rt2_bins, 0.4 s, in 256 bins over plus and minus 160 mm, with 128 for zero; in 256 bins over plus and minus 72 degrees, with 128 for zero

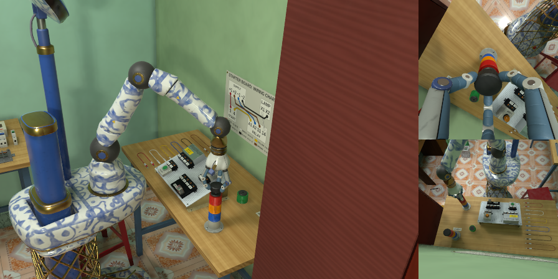R 363 -313 984, 0 0 -100, -11 99 0, 44, tips 0 -30 146, 26 14 146, -26 15 146. Base. Camera -466 -1269 1862, 56 68 -47, 79 -61 4

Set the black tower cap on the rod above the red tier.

0 128 128 114 128 128 128 204 128 126 128 129 129 128 127 128 128 128 128 128
